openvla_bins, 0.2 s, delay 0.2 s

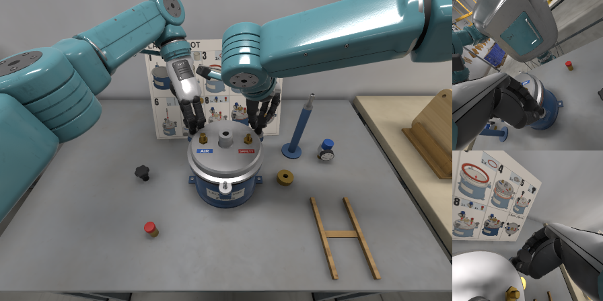R 81 -76 502, 0 64 77, 64 -59 49, 26, tips 14 26 124, 22 68 125, 4 68 125. L -88 -74 501, 0 65 76, -50 -66 56, 27, tips 15 -26 124, 20 -67 125, 4 -67 126. Base. Head 0 50. Camera 1279, 0 -64 -77

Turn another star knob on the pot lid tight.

130 126 128 128 124 124 33 124 108 139 128 141 133 127 135 131 128 128 128 128 123 122 33 127 148 138 128 114 135 127 119 131 128 128 128 128 128
